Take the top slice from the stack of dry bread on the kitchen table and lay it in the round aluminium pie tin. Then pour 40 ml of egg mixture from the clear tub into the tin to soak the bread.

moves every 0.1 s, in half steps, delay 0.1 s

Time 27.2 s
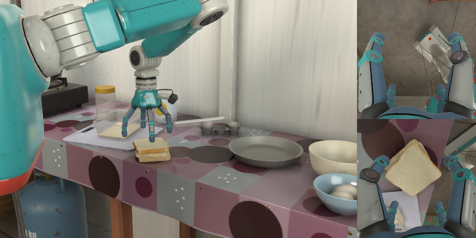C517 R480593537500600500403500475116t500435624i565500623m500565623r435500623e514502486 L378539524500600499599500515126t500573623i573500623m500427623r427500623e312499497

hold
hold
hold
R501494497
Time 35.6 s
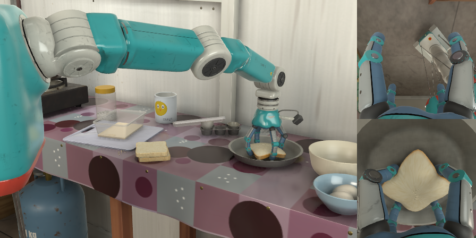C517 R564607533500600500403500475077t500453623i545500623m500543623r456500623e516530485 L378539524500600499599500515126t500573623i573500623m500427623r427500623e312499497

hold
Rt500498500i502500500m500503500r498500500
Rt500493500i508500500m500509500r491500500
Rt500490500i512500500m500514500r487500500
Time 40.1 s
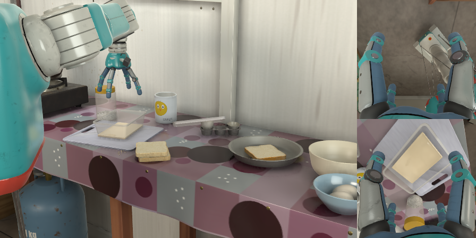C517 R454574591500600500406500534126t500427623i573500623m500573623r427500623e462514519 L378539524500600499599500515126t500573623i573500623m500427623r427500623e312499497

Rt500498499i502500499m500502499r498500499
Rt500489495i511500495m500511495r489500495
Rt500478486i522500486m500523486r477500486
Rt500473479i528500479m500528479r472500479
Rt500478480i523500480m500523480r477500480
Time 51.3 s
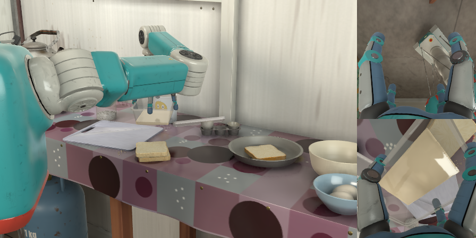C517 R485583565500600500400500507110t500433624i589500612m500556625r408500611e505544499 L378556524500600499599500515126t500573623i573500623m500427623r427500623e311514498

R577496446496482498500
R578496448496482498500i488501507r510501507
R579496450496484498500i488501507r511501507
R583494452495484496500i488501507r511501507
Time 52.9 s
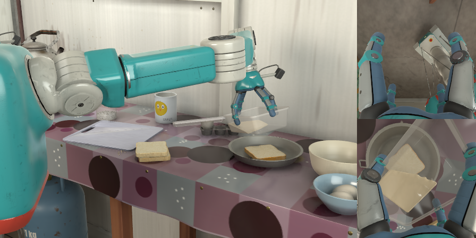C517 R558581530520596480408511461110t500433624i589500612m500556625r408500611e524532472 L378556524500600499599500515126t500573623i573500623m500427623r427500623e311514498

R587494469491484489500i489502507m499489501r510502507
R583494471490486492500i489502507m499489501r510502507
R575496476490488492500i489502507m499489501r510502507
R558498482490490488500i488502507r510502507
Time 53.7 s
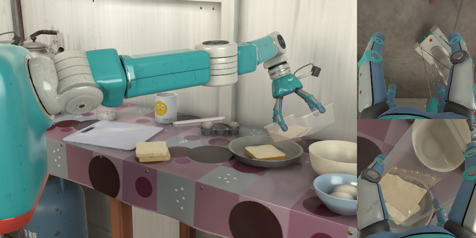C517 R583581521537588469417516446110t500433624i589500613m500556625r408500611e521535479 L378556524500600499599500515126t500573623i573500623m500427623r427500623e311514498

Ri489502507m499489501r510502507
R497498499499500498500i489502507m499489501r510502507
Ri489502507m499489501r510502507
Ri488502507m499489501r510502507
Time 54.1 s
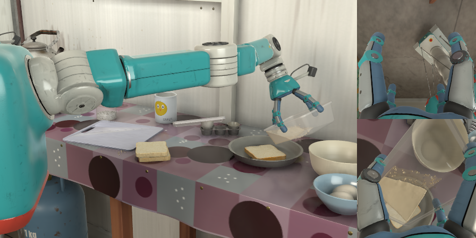C517 R583581521540585467418518446110t500433624i589500613m500556625r408500611e521536479 L378556524500600499599500515126t500573623i573500623m500427623r427500623e311514498

Ri488502507m499489501r510502507
Ri488502507m499489501r510502507
Ri488502506m499489500r510502506
Ri488502506m499488500r510502506
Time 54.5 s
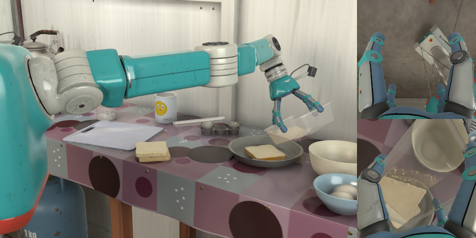C517 R583581521540585467418518446110t500433624i589500613m500556625r408500611e521536479 L378556524500600499599500515126t500573623i573500623m500427623r427500623e311514498

Ri488502506m499488500r510502506
Ri489502507m499489501r510502507
Ri489502507m499489501r510502507
Ri489502507m499489501r510502507
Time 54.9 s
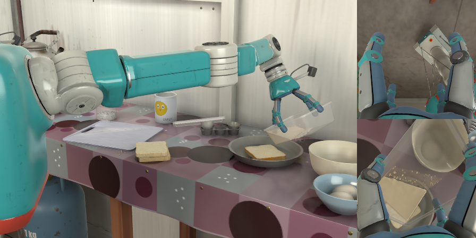C517 R583581521540585467418518446110t500433624i589500612m500556625r408500611e521536479 L378556524500600499599500515126t500573623i573500623m500427623r427500623e311514498

Rt500507502i488503507m499488501r510502507
Ri488503507m499488501r510502507
Ri488503506m499488500r510502506
Ri488503506m499488500r510502506
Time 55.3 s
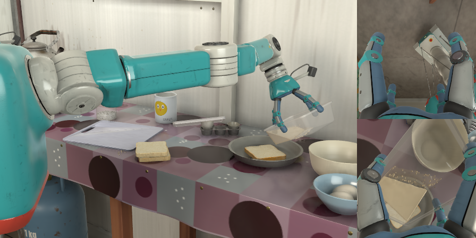C517 R583581521540585467418518446110t500433624i589500613m500556625r408500611e521536479 L378556524500600499599500515126t500573623i573500623m500427623r427500623e311514498

Ri489503506m499488500r510502506
Ri489503506m499489500r510502506
Ri489503507m499489501r510502507
Ri489503507m499489501r510502507
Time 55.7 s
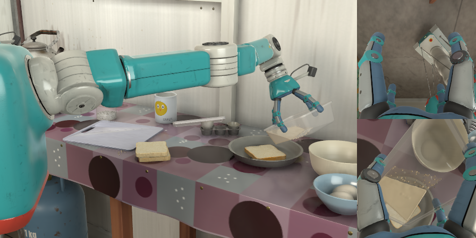C517 R583581521540585467418518446110t500433624i589500612m500556625r408500611e521536479 L378556524500600499599500515126t500573623i573500623m500427623r427500623e311514498

Ri489503507m499488501r510502507
Ri489503507m499488501r510502507
Ri489503506m499488500r510502507
Ri488503506m499488500r510502507
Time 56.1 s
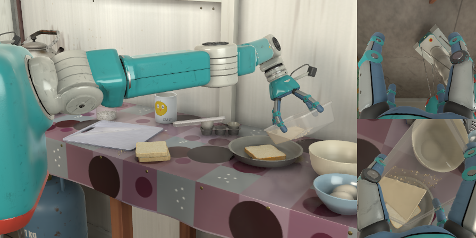C517 R583581521540585467418518446110t500433624i589500613m500556625r408500611e521536479 L378556524500600499599500515126t500573623i573500623m500427623r427500623e311514498

Ri488503506m499488500r510502507
Ri489503506m499489500r510502506
Ri489503506m499489500r510503506
Ri489503506m498488500r510503506
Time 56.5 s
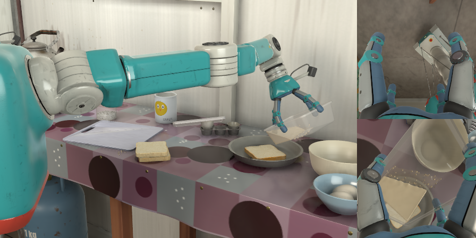C517 R583581521540585467418518446110t500433624i589500612m500556625r408500611e521536479 L378556524500600499599500515126t500573623i573500623m500427623r427500623e311514498

Ri489503507m498488501r510503507
Ri489503507m498488501r510503507
Ri489503507m498488501r510503507
Ri489503507m498488501r510503507
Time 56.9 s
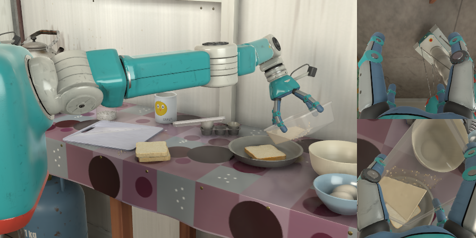C517 R583581521540585467418518446110t500433624i589500613m500556625r408500611e521536479 L378556524500600499599500515126t500573623i573500623m500427623r427500623e311514498

Ri489503506m498488500r510503506
Ri489503506m498488500r510503506
Ri489503506m498488500r510503506
Ri489503506m498488500r510503507
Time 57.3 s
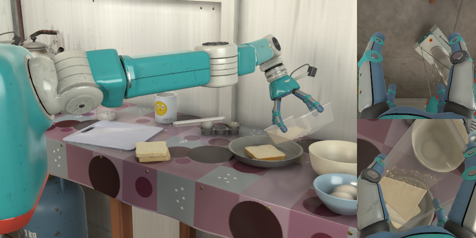C517 R583581521540585467418518446110t500433624i589500613m500556625r408500611e521536479 L378556524500600499599500515126t500573623i573500623m500427623r427500623e311514498

Ri489503506m498488501r510503507
Ri489503506m498488501r510503507
Ri489503506m498488501r510503507
Ri489503506m498488500r510503507
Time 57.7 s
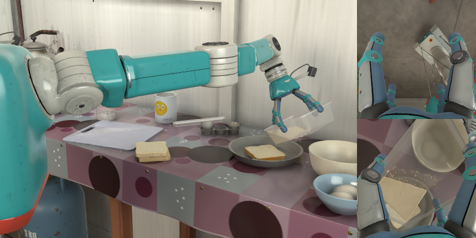C517 R583581521540585467418518446110t500433624i589500612m500556625r408500611e521536479 L378556524500600499599500515126t500573623i573500623m500427623r427500623e311514498

Ri489503506m498488500r510503507
Ri489503506m498488500r510503507
Ri489503506m498488500r510503506
Ri489503506m498488500r510503506
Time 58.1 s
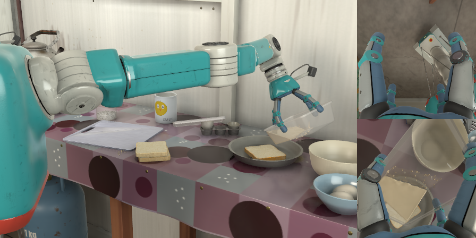C517 R583581521540585467418518446110t500433624i589500612m500556625r408500611e521536479 L378556524500600499599500515126t500573623i573500623m500427623r427500623e311514498

Ri489503506m498488500r510503506
Ri489503507m498488501r510503507
Ri489503507m498488501r510503507
Ri489503507m498488501r510503507
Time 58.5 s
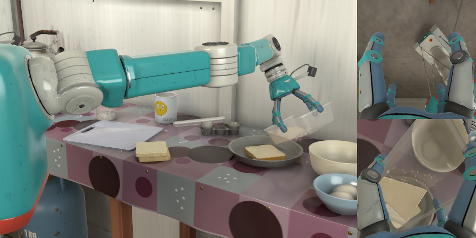C517 R583581521540585467418518446110t500433624i589500612m500556625r408500611e521536479 L378556524500600499599500515126t500573623i573500623m500427623r427500623e311514498

Ri489503506m498488500r510503506
Ri489503506m498488500r510503506
Ri489503506m498488500r510503506
Ri489503506m498488501r510503507
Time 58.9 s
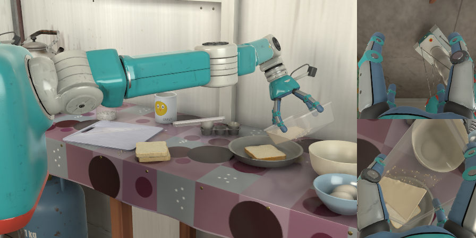C517 R583581521540585467418518446110t500433624i589500613m500556625r408500611e521536479 L378556524500600499599500515126t500573623i573500623m500427623r427500623e311514498

Ri489503506m498488501r510503507
Ri489503506m498488501r510503507
Rt499507502i490503506m498488500r510503507
Rt499507502i490503506m498488500r510503507
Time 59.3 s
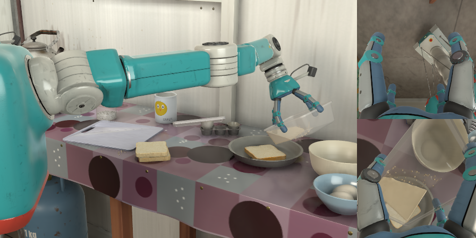C517 R583581521540585467418518446110t500433624i589500612m500556625r408500611e521536479 L378556524500600499599500515126t500573623i573500623m500427623r427500623e311514498

Rt499507502i490503506m498488500r510503506
R499498498498500497500t499507502i489503506m498488500r510503506
R497500499496500493500t499507502i489503506m498488500r510503506
R496502500493500493500t499507502i489503506m498488500r510503506
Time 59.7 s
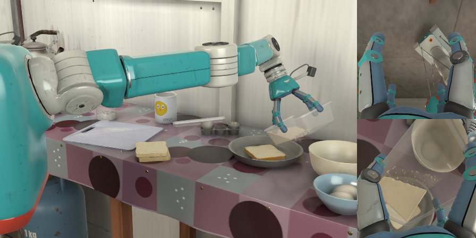C517 R583581521542584466418519446110t500432624i589500612m500556625r408500611e521536479 L378556524500600499599500515126t500573623i573500623m500427623r427500623e311514498

R496504500493500493500t499507502i490503506m498488501r510503507
R497504502493500493500t499507502i490503506m498488501r510503507
R497502502495500492500t499507502i490503506m498488501r510503507
R494502502495500492500t499507502i489503506m498488500r510503506
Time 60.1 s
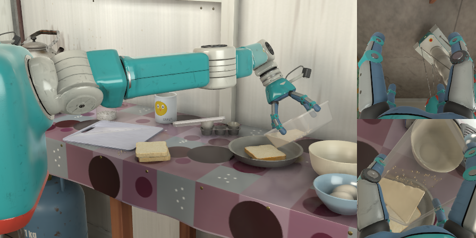C517 R582583522546580462419520445110t500432624i589500612m500556625r408500611e521537480 L378556524500600499599500515126t500573623i573500623m500427623r427500623e311514498

R496502500492500491500t499507502i489503506m498488500r510503506
R496502500492500491500t499507502i489503506m498488500r510503506
R495498503495500492500t499507502i490503506m498488501r510503507
R497496502495500492500t499507502i490503506m498488501r510503507
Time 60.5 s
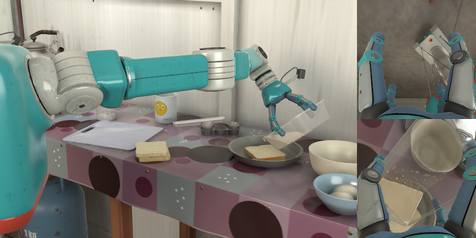C517 R581584522552575458421523443110t500432624i589500612m500556625r408500611e520539481 L378556524500600499599500515126t500573623i573500623m500427623r427500623e311514498

R497494502493500493500t499507502i490503506m498488501r510503507
R494494502493500493500t499507502i489503506m498488500r510503506
R495494503495500492500t499507502i489503506m498488500r510503506
R495494503495500492500t499507502i489503506m498488500r510503506
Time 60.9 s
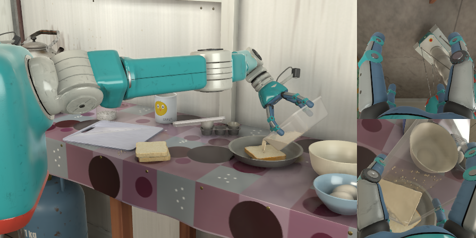C517 R580583523556569454422525442110t500432624i589500612m500556625r408500611e519540483 L378556524500600499599500515126t500573623i573500623m500427623r427500623e311514498

R494494502493500493500t499507502i490503506m498488500r510503506
Rt499507502i490503506m498488500r510503506
R499498498499500498500t499507502i490503506m498488501r509503506
Rt499507502i489503507m498488501r508503506
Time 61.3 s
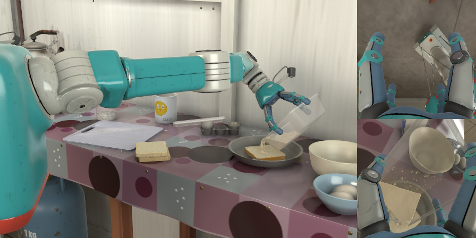C517 R580582524559565452423526441110t500432624i589500612m500556624r408500611e518540484 L378556524500600499599500515126t500573623i573500623m500427623r427500623e311514498

Rt499507502i489503507m498488501r508503506
Rt499507502i489503507m498487501r510503507
Rt499507502i489503506m498488501r510503507
Rt499507502i489503506m498488501r510503507
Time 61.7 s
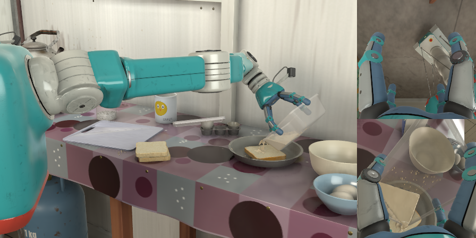C517 R580583524559565452423526441110t500432624i589500613m500556625r408500611e518540484 L378556524500600499599500515126t500573623i573500623m500427623r427500623e311514498

Rt499507502i489503506m498488500r510503506
Rt499507502i490503506m497487500r510503506
Rt499507502i490503506m497487500r510503506
Rt499507502i490503506m497488500r510503506
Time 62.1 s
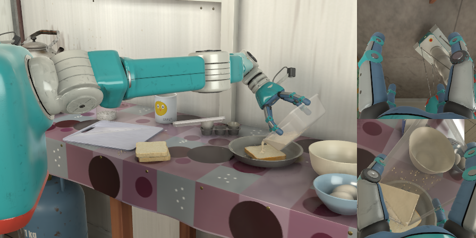C517 R580583524559565452423526441110t500432624i589500613m500555625r408500611e518540484 L378556524500600499599500515126t500573623i573500623m500427623r427500623e311514498

Rt499507502i489503506m497488500r510503506
Rt499507502i489503506m498488500r510503506
Rt499507502i489503506m498488500r509503506
Rt499507502i489503506m498488501r508503506
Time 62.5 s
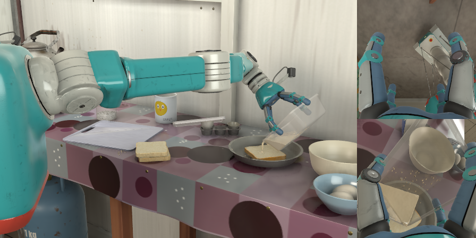C517 R580583524559565452423526441110t500432624i589500612m500556625r408500611e518540484 L378556524500600499599500515126t500573623i573500623m500427623r427500623e311514498

Rt499507502i489503506m498488501r508503506
Rt499507502i490503506m497488501r510503507
Rt499507502i490503506m497487501r510503507
Rt499507502i490503506m497487501r510503507
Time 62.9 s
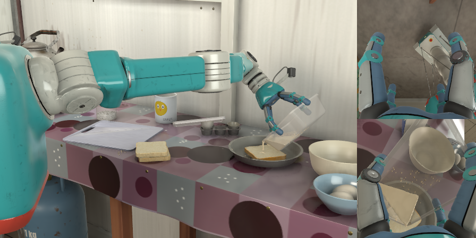C517 R580583524559565452423526441110t500432624i589500612m500556625r408500611e518540484 L378556524500600499599500515126t500573623i573500623m500427623r427500623e311514498

R502496499t499507502i490503506m497487500r510503506
R504498495505500504500t499507502i490503506m497488500r510503506
R506500494509500511500t499507502i490503506m497488500r510503506
R508500490511500514500t499507502i489503506m497488500r510503506
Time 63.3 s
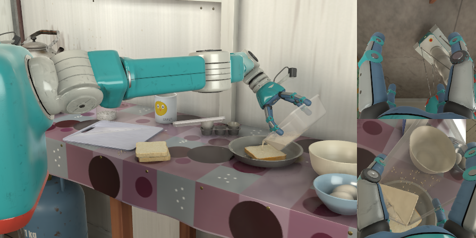C517 R580583523557567453423526442110t500432624i589500612m500556625r408500611e518540484 L378556524500600499599500515126t500573623i573500623m500427623r427500623e311514498

R507500493511500514500t499507502i489503506m497488500r510503506
R507496493511500514500t499507502i489503506m497488500r509503506
R507492493511500514500t499507502i490503506m497488500r509503506
R507488493510500512500t499507502i490503506m497487501r508503506
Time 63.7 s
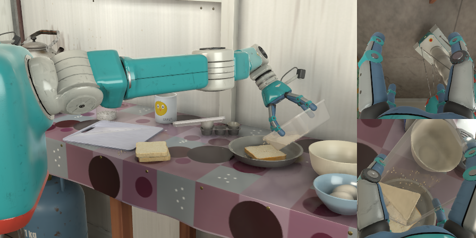C517 R582583522550577459420522444110t500432624i589500612m500556625r408500611e520539481 L378556524500600499599500515126t500573623i573500623m500427623r427500623e311514498

R506488494510500512500t499507502i490503506m497488500r509503506
R506488494511500514500t499507502i490503506m497488501r510503507
R506488494511500514500t499507502i490503506m497488500r510503506
R504490495t499507502i490503506m497487500r510503506
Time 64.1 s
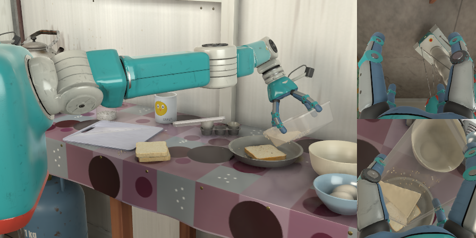C517 R583582521542584466418518445110t500432624i589500612m500556625r408500611e521537479 L378556524500600499599500515126t500573623i573500623m500427623r427500623e311514498

Rt499507502i489503506m497487500r510503506
Rt499507502i489503507m497488501r509503507
Rt499507502i489503506m497488501r509503506
Rt499507502i489503506m497488501r509503506
